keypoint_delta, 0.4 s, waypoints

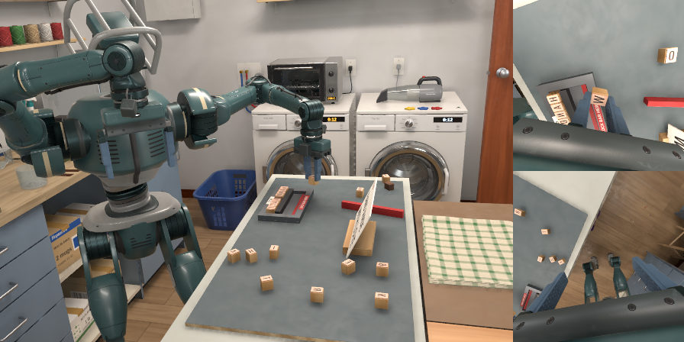R -248 282 883, 0 100 0, -91 0 -43, 110. L 143 511 1390, 0 100 0, 73 0 -68, 25. Base. Camera 1456, -2 33 94, 100 7 0

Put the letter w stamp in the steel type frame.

R500500500 L463506511503500517495500480
